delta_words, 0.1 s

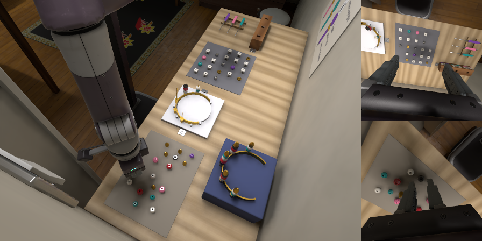R -112 572 214, 0 100 0, -43 -1 90, 26. L 157 337 706, 0 100 0, 45 0 90, 94. Base. Camera 1398, 2 84 54, 100 -3 0

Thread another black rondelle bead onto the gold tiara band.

R down 6 near 1 L right 0 B500500500
